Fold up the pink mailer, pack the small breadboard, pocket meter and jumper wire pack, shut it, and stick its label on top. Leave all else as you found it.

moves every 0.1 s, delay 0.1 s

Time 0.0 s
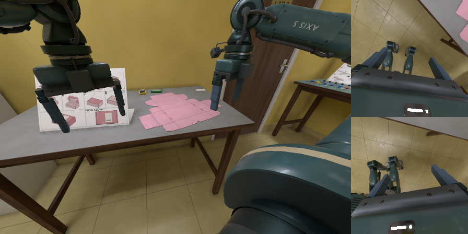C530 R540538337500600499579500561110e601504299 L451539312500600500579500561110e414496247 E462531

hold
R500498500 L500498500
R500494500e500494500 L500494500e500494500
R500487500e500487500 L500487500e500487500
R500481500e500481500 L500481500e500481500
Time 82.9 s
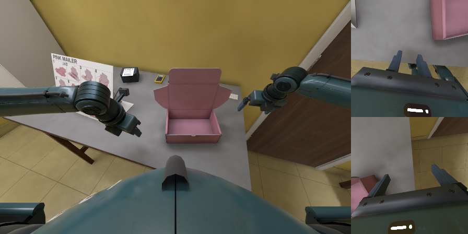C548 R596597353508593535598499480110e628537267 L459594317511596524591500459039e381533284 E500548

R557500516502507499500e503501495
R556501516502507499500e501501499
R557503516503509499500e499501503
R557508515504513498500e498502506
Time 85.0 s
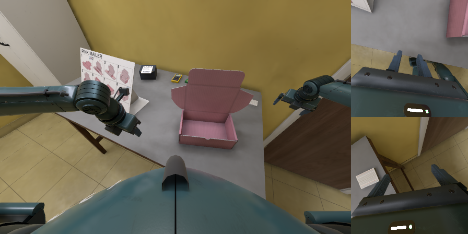C548 R649607366533587538575501434110e624541276 L459594317511596524591500459039e379533281 E500548

B501505553
B501503539
B501501521
hold
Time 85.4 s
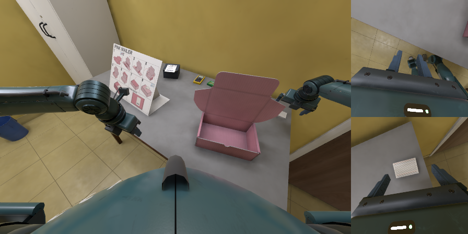C548 R649606366533587538575500434110e625541273 L459594317511596524591500459039e381533284 E500548

hold
hold
hold
hold
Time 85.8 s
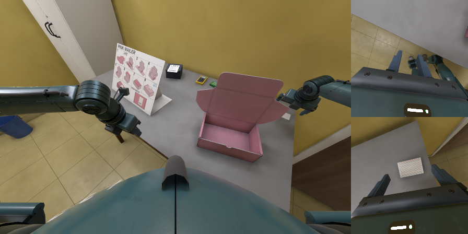C548 R649607366533587538575501434110e625541272 L459594317511596524591500459039e381533284 E500548

hold
R501502501
R503512503
R505523506
R506529507
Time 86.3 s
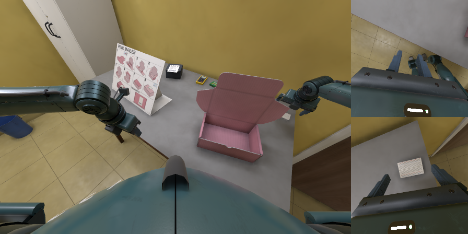C548 R650610367533587538575501434110e624543275 L459594317511596524591500459039e381533284 E500548

R506527507
R504521505
R502515503
R501508501
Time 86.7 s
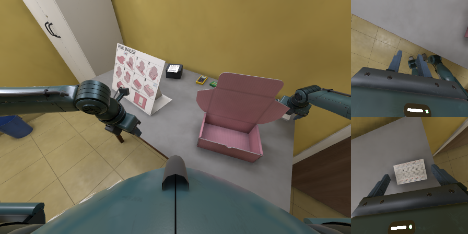C548 R652620369533587538575501434110e621547279 L459594317511596524591500459039e381533284 E500548

hold
hold
R500500500499500499460
R500500500499500499460
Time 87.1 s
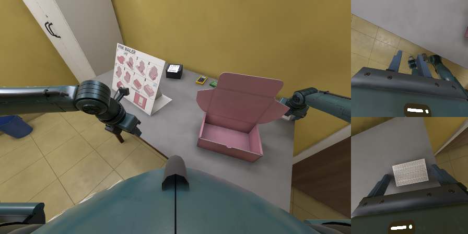C548 R652621369533587537575500434110e620548280 L459594317511596524591500459039e381533284 E500548

R500500500500500500460
R501500500500500500460
R501500500500500500460
R500500500500500500460
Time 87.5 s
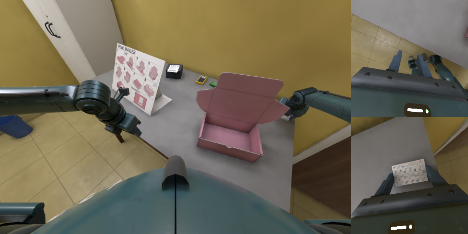C548 R652621369533587537575500434083e620548280 L459594317511596524591500459039e381533284 E500548

R500498500500500500490
R498487498500500500490
R495474495500500500490
R493464493
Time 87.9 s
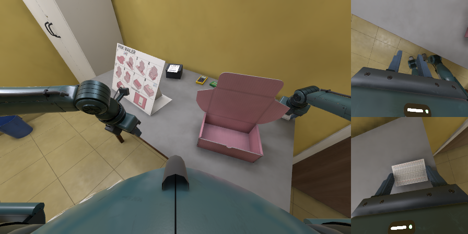C548 R651616368533587537575500434083e622545277 L459594317511597524591500459039e381533284 E500548

R494463493
R496476496
hold
hold
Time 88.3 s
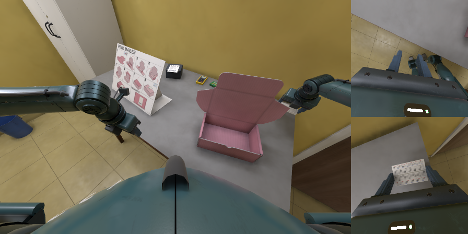C548 R649606367533587537575500434083e625541273 L459594317511596524591500459039e381533284 E500548

hold
hold
R495492489497488501500e508492485
R490484477493476501500e514487472
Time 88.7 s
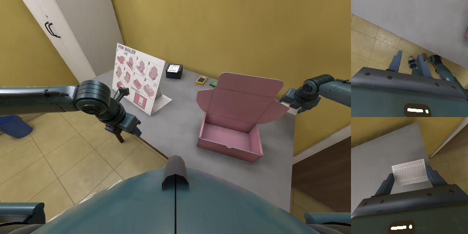C548 R649605365531587538579499438083e626540271 L459594317511597524591500459039e381533284 E500548

R486476466490467502500
R483474461488461502500
R482472458487458502500
R481472456487458502500
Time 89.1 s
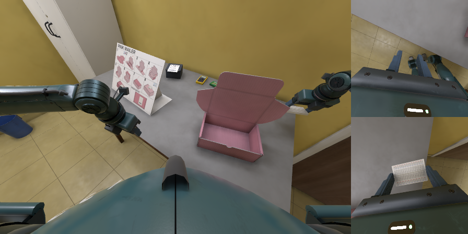C548 R642595350511593535599494486083e632536256 L459593317511596524591500459039e381533284 E500548

R478472454487458502500
R474473451488460502500
R468477451490467502500
R462483451492476502500
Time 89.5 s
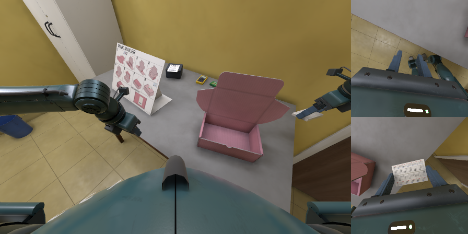C548 R632584330494598521592497540083e634536244 L459593317511597524591500459039e381533284 E500548

R456490455495485501500
R452495458497493500500
R450499462499496500500
R447502467499495501500
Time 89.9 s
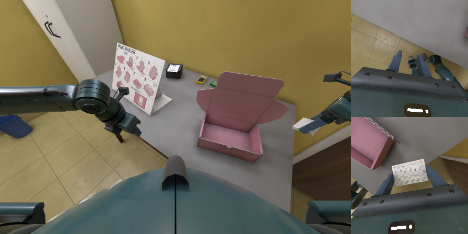C548 R613582313492598515585499553083e634537232 L459593317511597524591500459039e381533284 E500548

R443506479500488501500
R441510493500481501500
R442515509500473502500
R444518521500468502500
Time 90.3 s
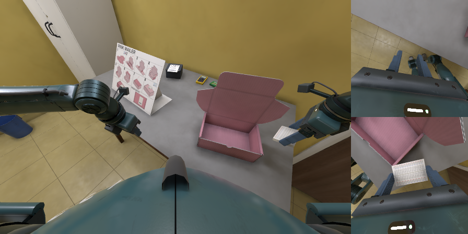C547 R589586309487598513569500573083e634536237 L459593317511596524591500459039e381533284 E500548

R449522528501466502500e494496559
R455527528501469502500e490497556 Le501497500
R472540522501480502500e491502540
R489552514501491501500
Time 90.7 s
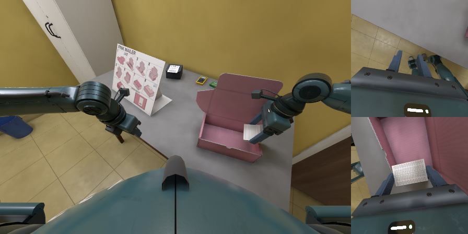C548 R571598319481598506534501594083e631537259 L459594317511597524591500459039e381533284 E500548

R499554507
R501549503
R502537501
R501524500500500500513
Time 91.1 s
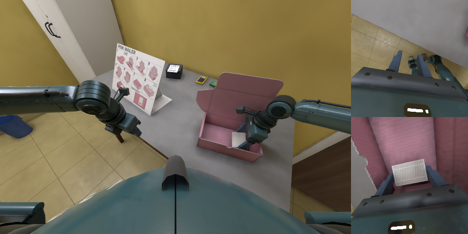C548 R571618322480598506532500595083e629541264 L459594317511596524591500459039e381533284 E500548

R501511500
hold
hold
R500500500
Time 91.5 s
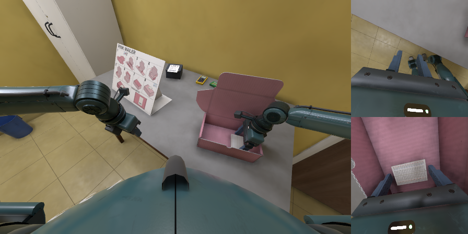C548 R571621322480598506532500595096e629542265 L459594317511596524591500459039e381533284 E500548

hold
R500497500
R500484500
R500469500
R500456500
